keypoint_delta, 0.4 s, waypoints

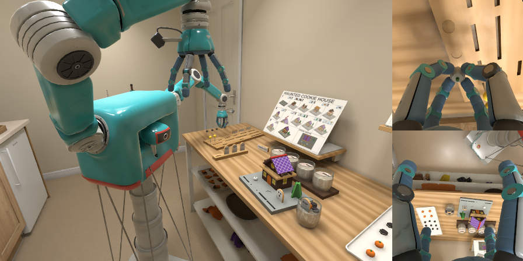R 1 67 501, 0 100 0, 35 0 94, 126, tips 0 -73 123, 72 0 123, 0 72 123, -72 0 123. L 174 495 1466, 0 100 0, 87 0 -49, 17, tips 0 16 123, 15 0 123, 0 -15 123, -15 0 123. Base. Camera 598, -2 33 94, 100 5 0

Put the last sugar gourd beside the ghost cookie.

R500500500500500500500500500 L508438442488501507516501496t500495498i492500496m500508497r506500498 B500500500
